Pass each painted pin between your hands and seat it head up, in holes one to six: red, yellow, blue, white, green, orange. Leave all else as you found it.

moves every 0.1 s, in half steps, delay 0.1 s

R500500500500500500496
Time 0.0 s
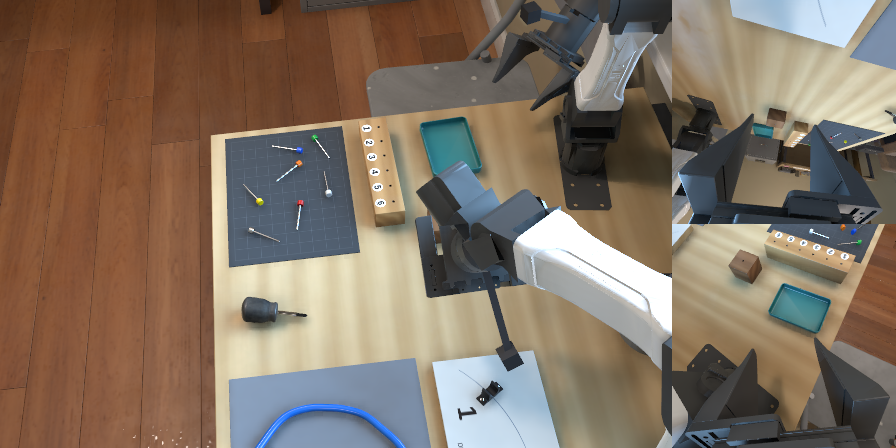C554 R557736481445572458435495576075 L534736391504587549402512486075

R496500504504498501500
R490498513511494503481
R479498518521488504500
R467498521531478509482
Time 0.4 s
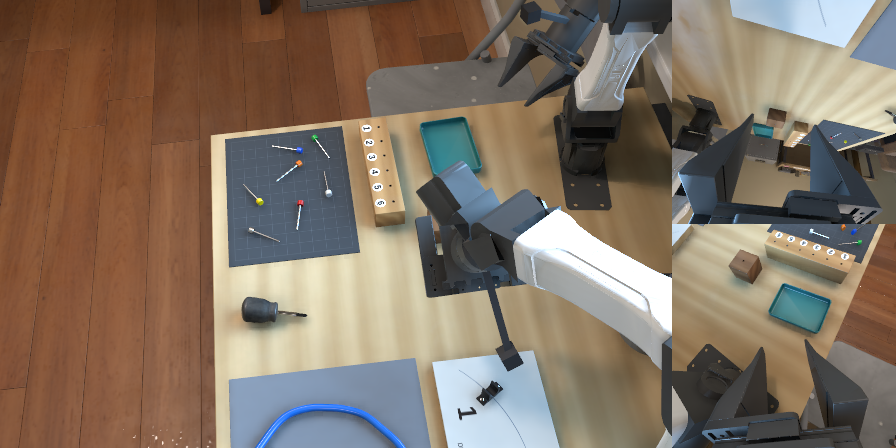C554 R557736481446572457434495575052 L534736391504587549402512486075

R456496524539470512500
R450496526544464516484
R449498525545460517500
R447500524544456519500
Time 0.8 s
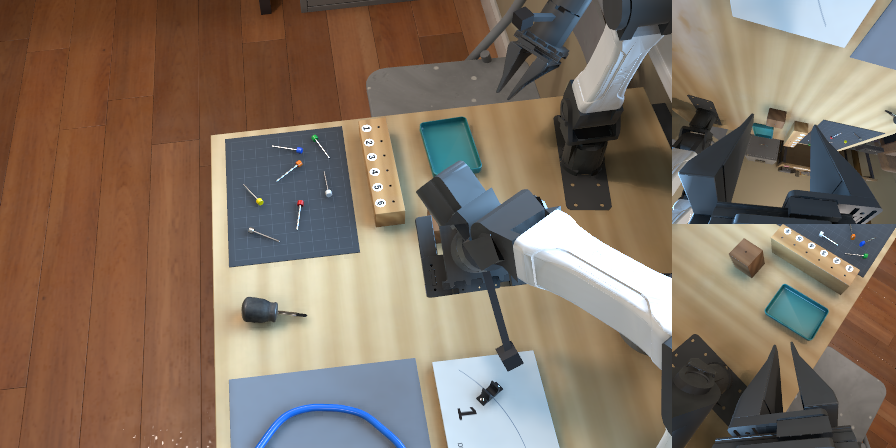C554 R553737482451576458423485562018 L534736391504587549402512486075

R450504524544454519500
R452504525544452516500
R452504525544452516500
R452506525544450516500
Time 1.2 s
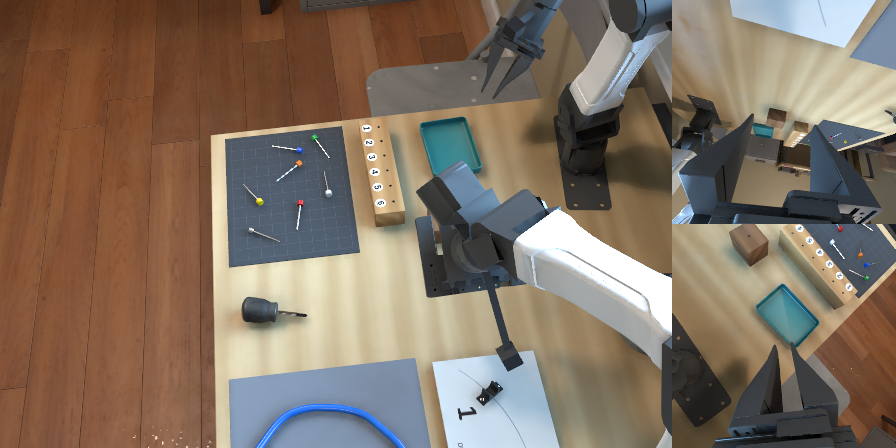C554 R547737483455580461414472542018 L534736391504587549402512486075

R452508525544450516500
R453512524542450515500
R453512524542450515500
R453512524542450515500
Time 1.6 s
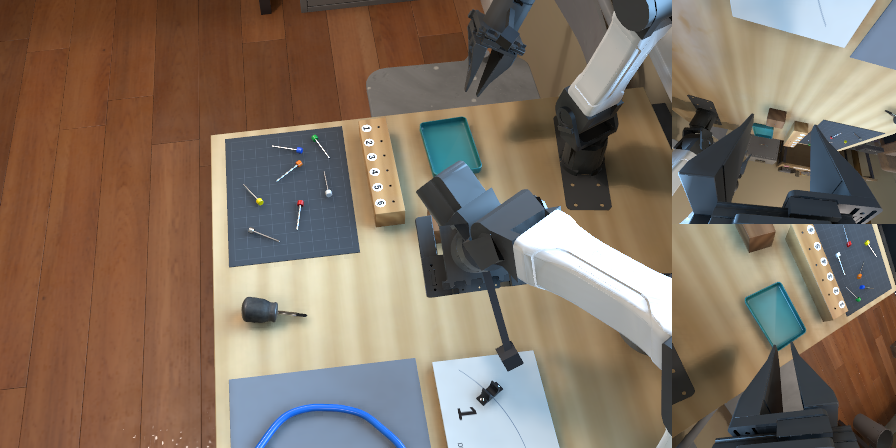C554 R541738484457583464410461517018 L534736391504587549402512486075

R450512524544448516500
R449510525544448516500
R449510525542448517500
R446510525542448517500
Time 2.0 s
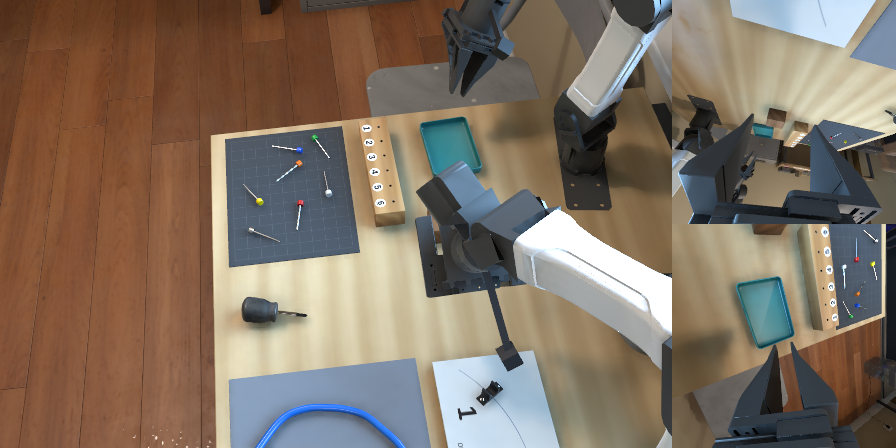C554 R536739484460586468411455491018 L534736391504587549402512486075

R445510526542448517500
R445508526542448517500
R445508526542448517500
R445508529544448519500
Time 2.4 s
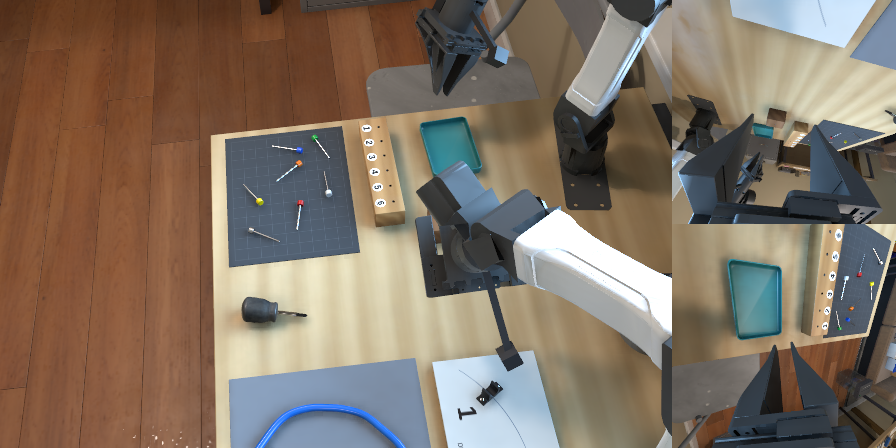C554 R530740485461587472419452465018 L534736391504587549402512486075

R446510528544446519500
R445510526544446519500
R445510526542446520500
R443510528542446520500
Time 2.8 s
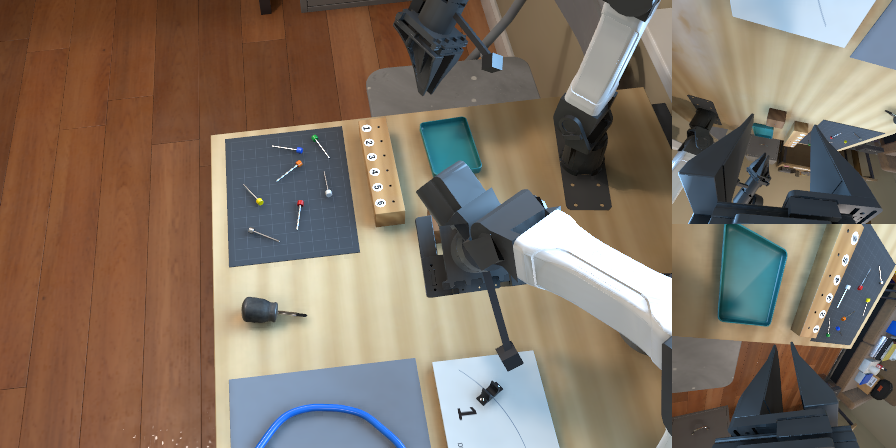C554 R524741487460589476433454442018 L534736391504587549402512486075

R443510528542446520500
R440510528542446520500
R439508526544446522500
R436506526544446522500
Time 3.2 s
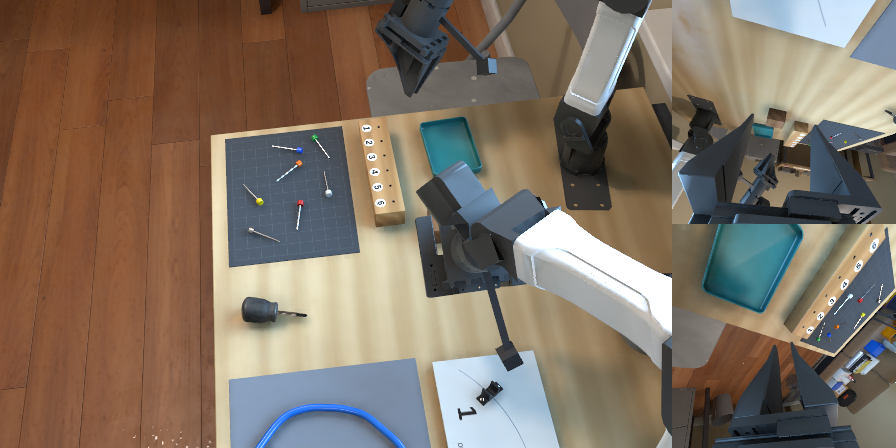C554 R519742488459589480451460423018 L534736391504587549402512486075

R433504526544446522500
R433504526544446524500
R432506528544446524500
R430506529544448524500
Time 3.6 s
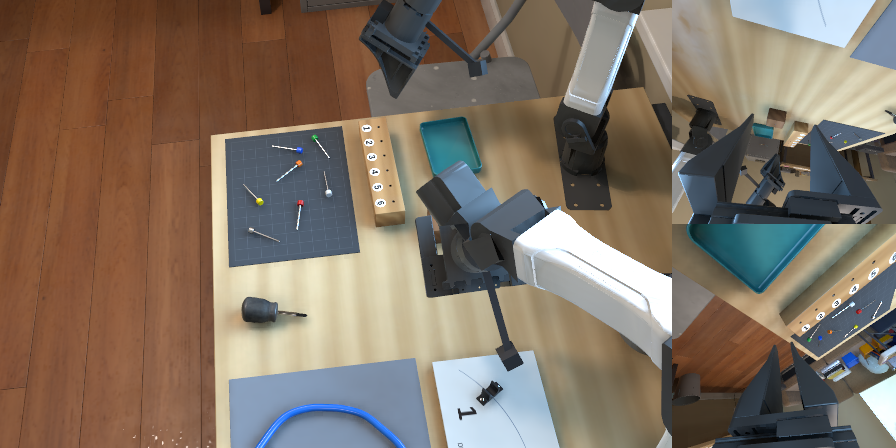C554 R512744489456588484472470409018 L534736391504587549402512486075

R433514526542448523500
R440522522542446520500
R443528519538450519500
R448530518537454517500
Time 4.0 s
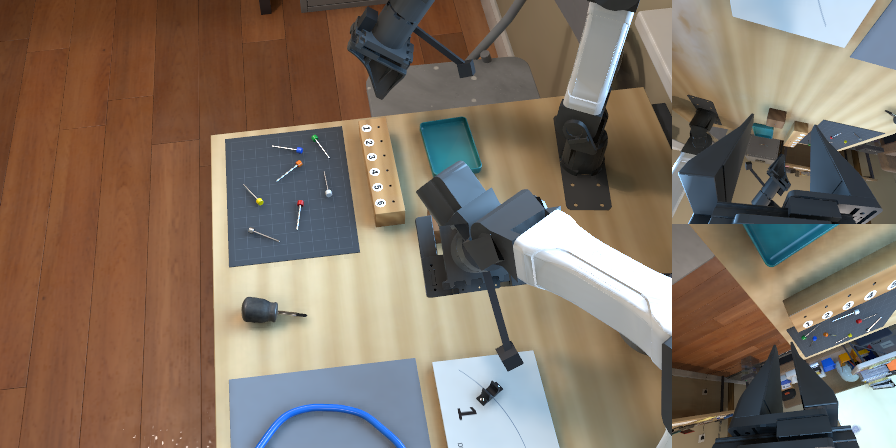C554 R506745491452587488494483402018 L534736391504587549402512486075

R459534512528464514500
R473540507
R487538501511486503500
R496532499
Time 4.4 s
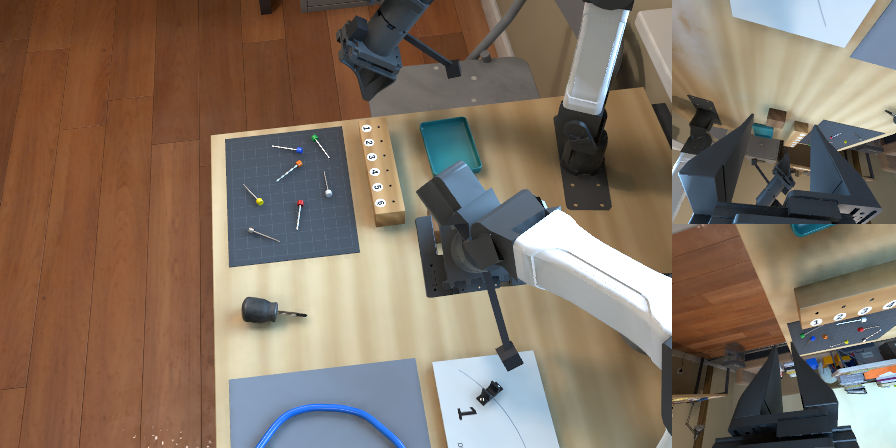C554 R501748492448584490510494401018 L534736391504587549402512486075

R499524499
R501518499503496497500
R501516499
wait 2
R501520499
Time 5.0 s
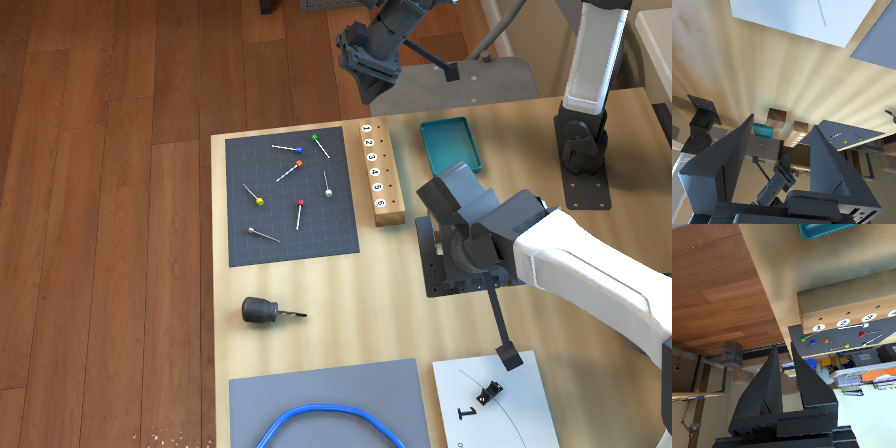C554 R501749492447584490512495401018 L534736391504587549402512486075

R503524497503498497500
R501536496
R501552496506498497500
R504560490
R507562485504500496500
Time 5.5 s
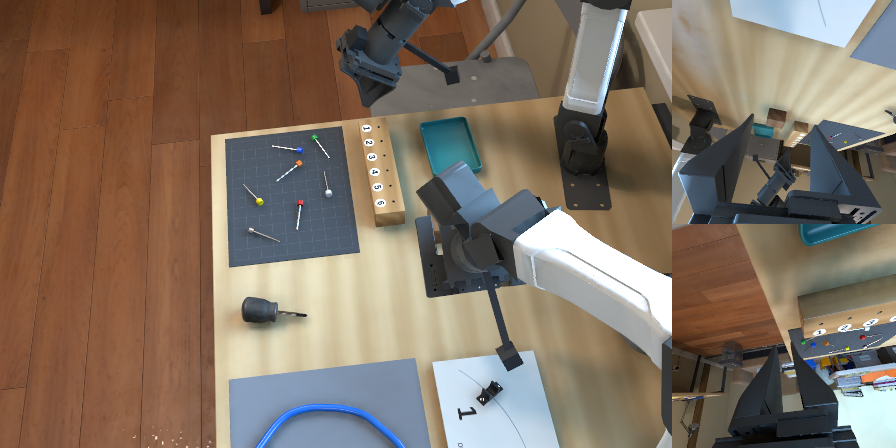C554 R501752492448585490512496401018 L534736391504587549402512486075

R507546476503502497500
R503522472503504503500
R500506466
R499500465
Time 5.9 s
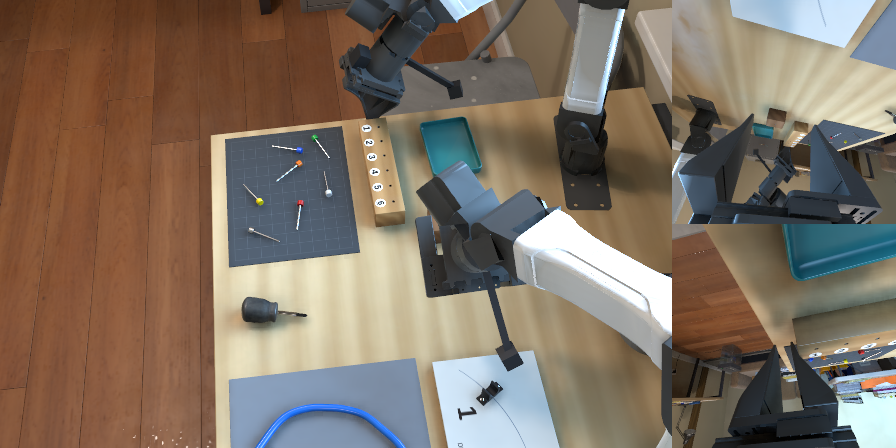C554 R503758489449586491512497401018 L534736391504587549402512486075

R502496456
R503496452
R502490459499502501500
R499478470
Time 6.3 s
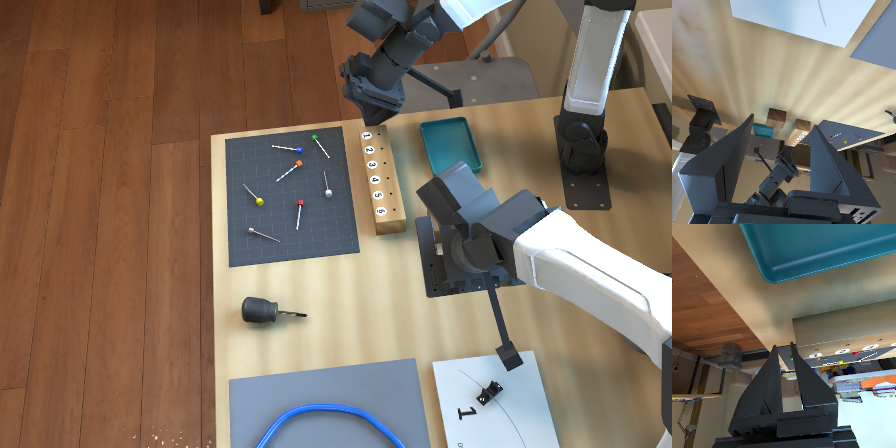C554 R502758484448585492512498401018 L534736391504587549402512486075

R502464484499500501500
R504448499497498500500
R504438507
R496430516499498504500
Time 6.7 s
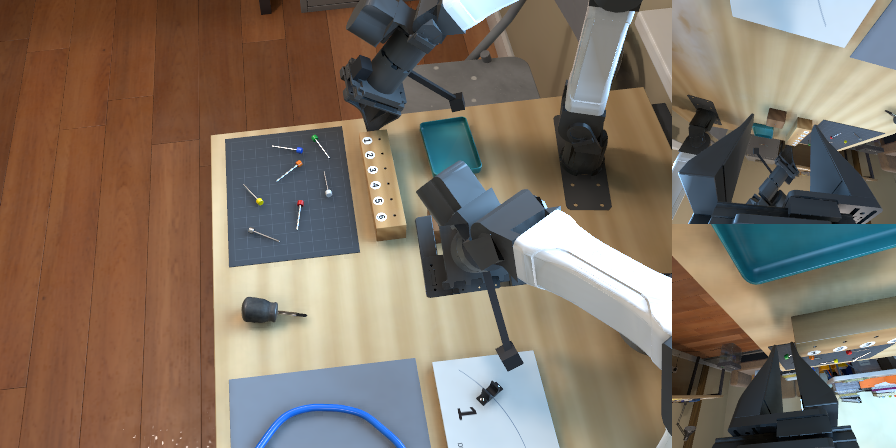C554 R503756482449586492512497401018 L534736391504587549402512486075

R490436515
R494454514500498506500
hold
hold
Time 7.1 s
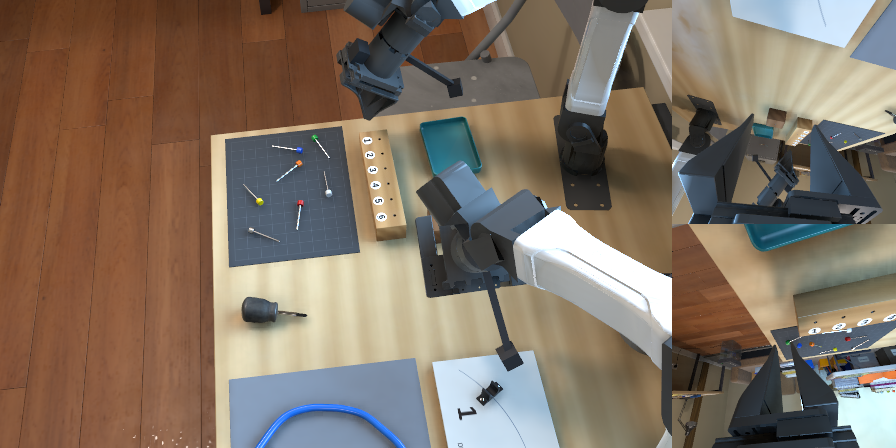C554 R501750484448585492512498401018 L534736391504587549402512486075

R500484500 L499500501500500500497
R493490490500492500500 L496502504500504508500
R487500479501484496500 L490502510500508517485
R482502464504470493500 L477500517500512531500
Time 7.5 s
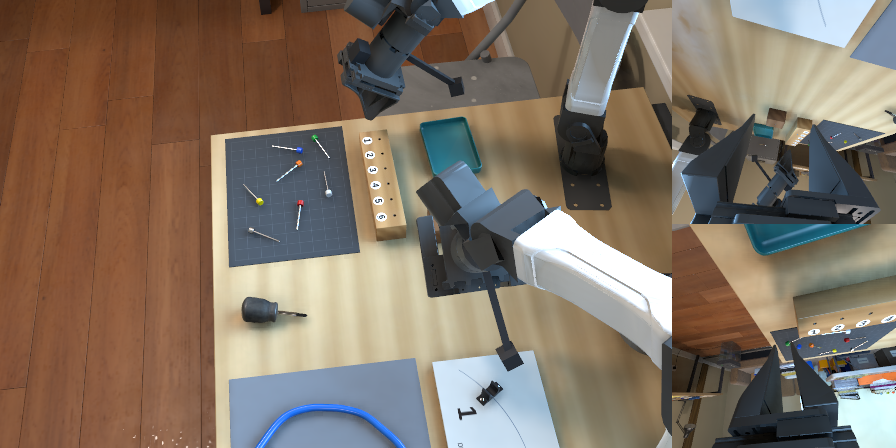C554 R502750484449585491513497401018 L534736391504587549402512486061

R475502452506458489500 L464502527500518545484
R471504442509448486500 L456510535497522554500
R469506437510442485500 L449520536494524557485
R469504437510440485500 L446522539491524559500
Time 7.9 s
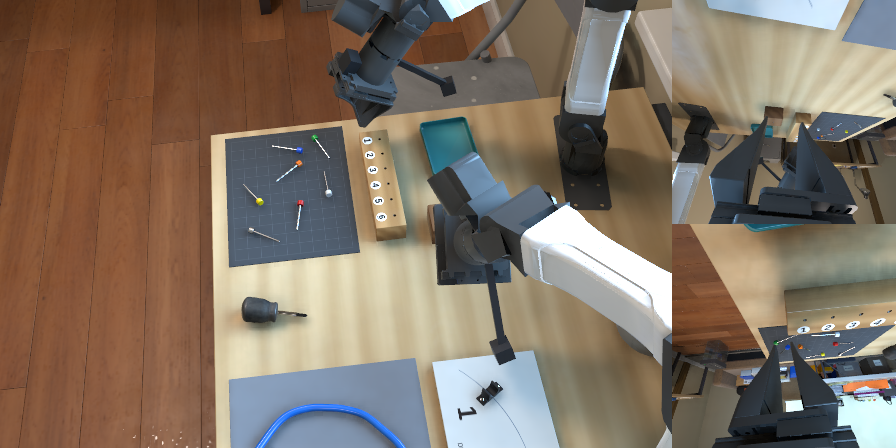C554 R499750479453587486526499404018 L532736394495587549400498493030

R471506439511438483500 L444522540492522561500
R471508439510438482500 L444522543492522561500
R474510439510438482500 L447522543492520561500
R475510438510438482500 L444518543492520561500
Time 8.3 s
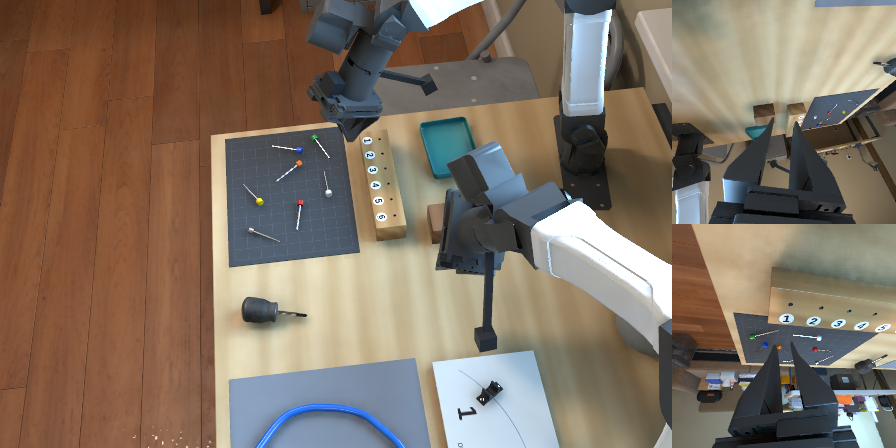C554 R493750471461590481549502413018 L527738399480585549403475503026

R477508436510436482500 L443514545492518561500
R477508439513436482500 L444512546492516561500
R476510445514438480500 L446510545492514561500
R475510449514438480500 L449510545492514561500
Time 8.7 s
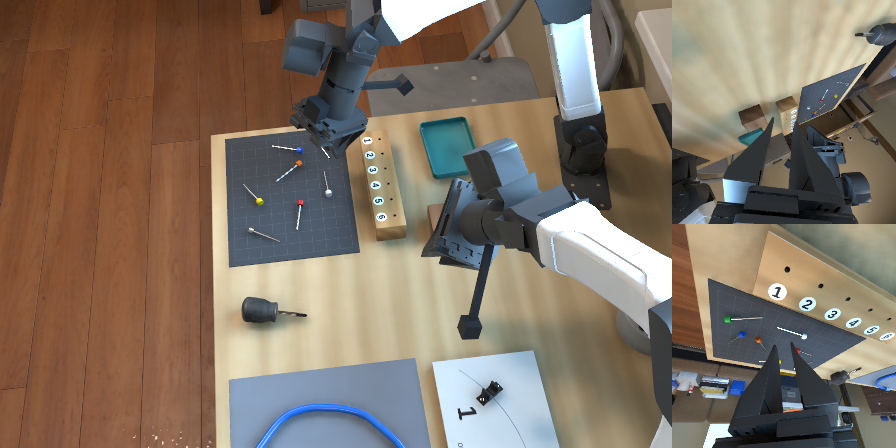C554 R488750463472593477569503428018 L521739405465580549412454511026

R476512450516438479500 L449510545492512561500
R478514452516438479500 L449508545492512561500
R481514449516436479500 L447508546492510561500
R482516448514436478500 L447506546491508559500
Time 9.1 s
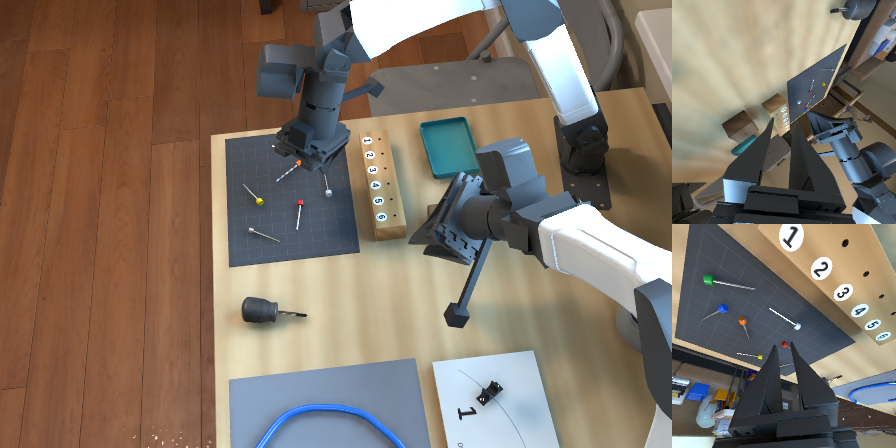C554 R483750456483596476585502447018 L517740410451571550425436517026

R485516448514436478500 L449504545492506558500
R486518449513436476500 L450504543492504558500
R488522450513438476500 L454504542492502555500
R489526455513446479500 L457500542495500549500
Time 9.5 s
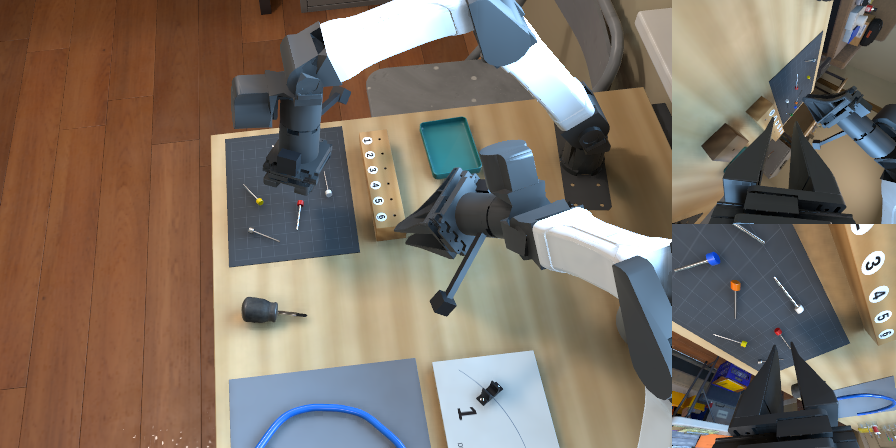C554 R477751448494597478596499471018 L511742416438560550441422522026

R490534462511454483500 L463494542498500544500
R493538473509468489500 L471494534
R495540483506480492500 L480492525501500521500
L487492518
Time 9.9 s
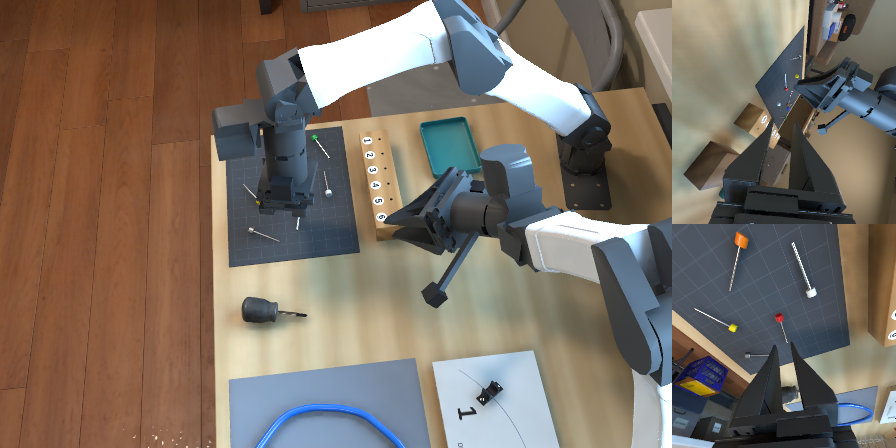C554 R474754442502598481599495489018 L507743421429551549455414524026

R497524497
hold
hold
hold
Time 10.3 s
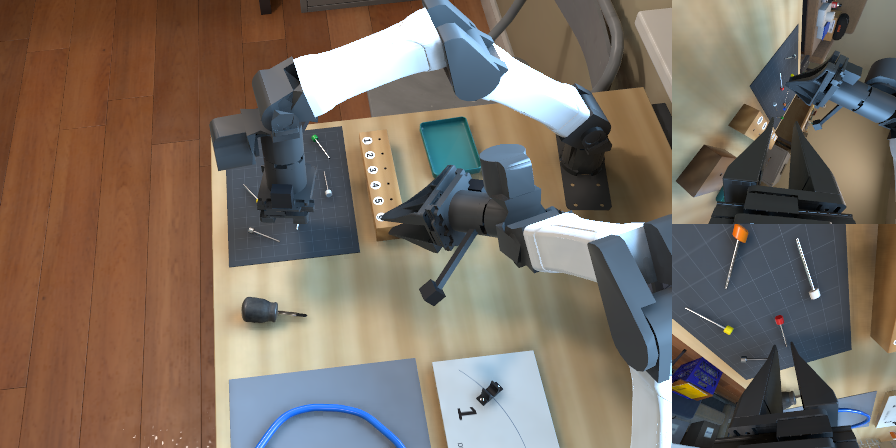C554 R474756442504598481599494491018 L506742421428549549457413523026

hold
R496502496500500503500 L497498506
R493498493496502507500 L496498504499498501500
R490506490494504508500 L497500503
R489516489493504510500 L496500501
R494518489
R496512487496502507500
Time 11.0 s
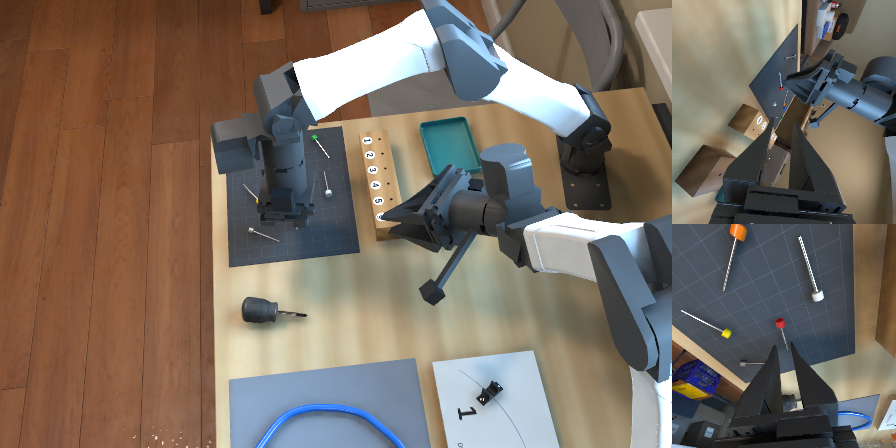C554 R475759442504598481599494491018 L506742421428548549457413523026

L499498501
R494490489496502507482
hold
hold
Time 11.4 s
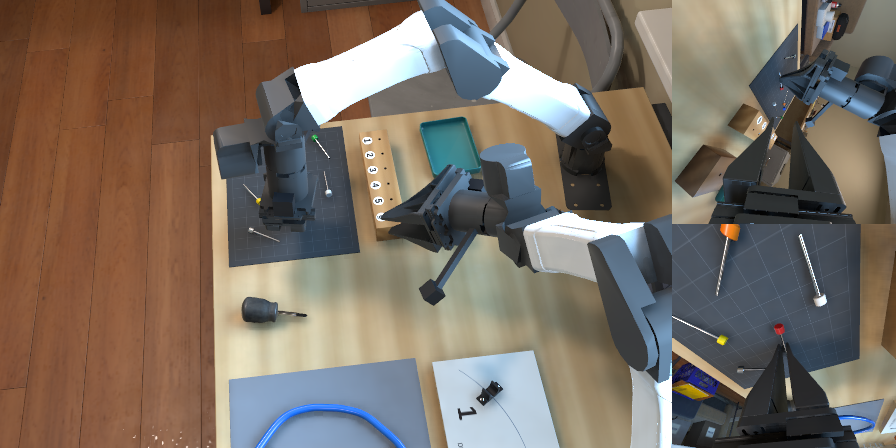C554 R474761441503598480599495490002 L506742421428548549457413523026

hold
R499486490
R500472492 L499502504496500501500
R503456494500504503500 L499506507
R509438494501512501500 L497504511494500503500
R518422493504522501500 L497504517
R531420489506536500500 L494502523493500504500
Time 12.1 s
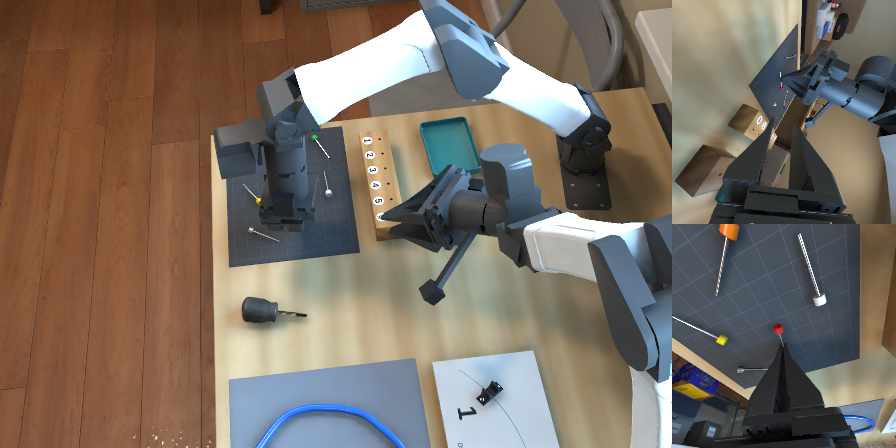C554 R475761441503598480599495489001 L506742421428548549458413523026

R544426485507548499500 L494500525494500506500
R553434479509558497500 L494500525
R558444477509564494500 L494500528497498506500
R562454478509568492500 L493498530500498506500
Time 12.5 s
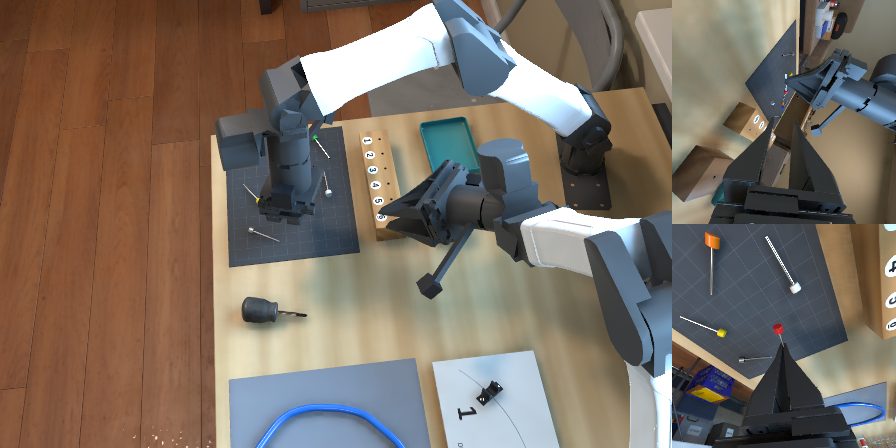C554 R478754440501598482597494475001 L505741424427548549459412524026

R562460481510570490500 L491498531501498507500
R561460482510570490500 L493500530
R560456481511570492500 L494500531
R558452479511570492500 L494500531501498507500
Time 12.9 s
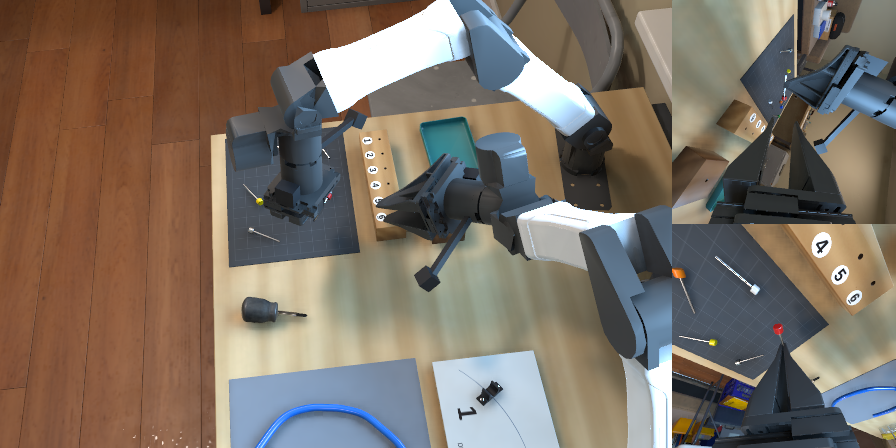C554 R485750437501599485587492451001 L504741427426547549459412523026

R558452479511568492500 L493502532
R555456479511566492500 L484504530501496507500
R552462482511560492500 L473510527
R544468485510550493500 L470512527501498504500
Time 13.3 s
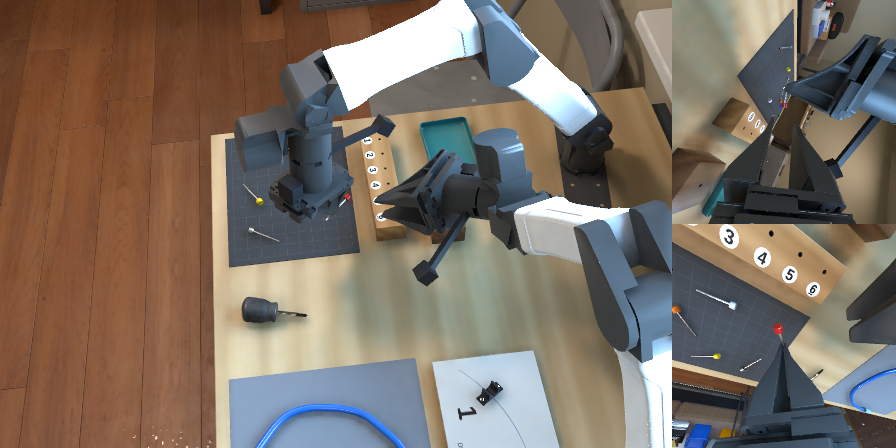C554 R490746434501599488571491430002 L504742430426546549460411523026

R535474488 L469514525503500503500
R527478493
R520480497504512501500
hold
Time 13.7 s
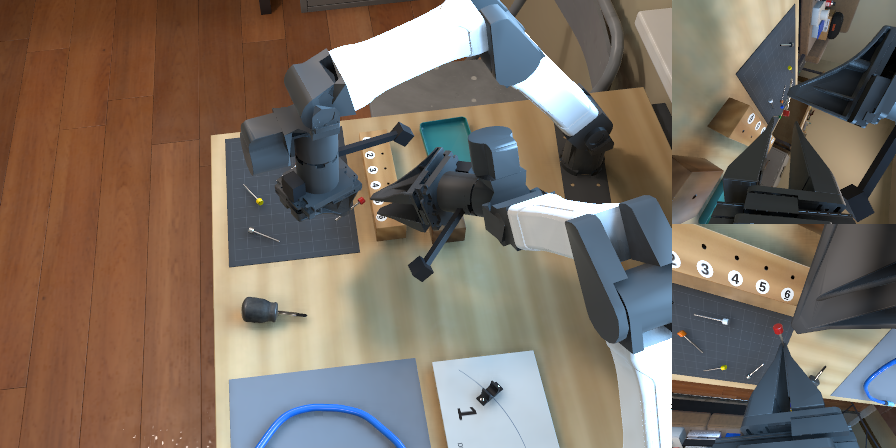C554 R494744432502600491556491418002 L501744432425545548461411523026

hold
R508482500
hold
L490500513
